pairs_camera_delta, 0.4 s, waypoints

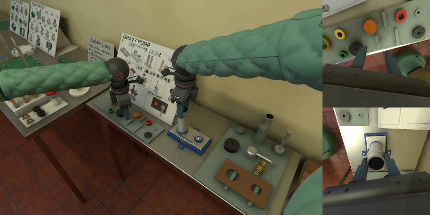R 81 12 723, 3 73 68, 49 -60 63, 41. L -148 23 824, 3 73 68, 34 63 -70, 44. Base. Camera 637, -3 -74 -68

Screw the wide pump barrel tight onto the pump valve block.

R: position x=+1 y=+0 z=-1 rotation rx=+1.2 ry=+37.1 rz=+34.1 grip=-10 | L: position x=+0 y=+0 z=+0 | base forward=+0 left=+0 turn_left=+0.0
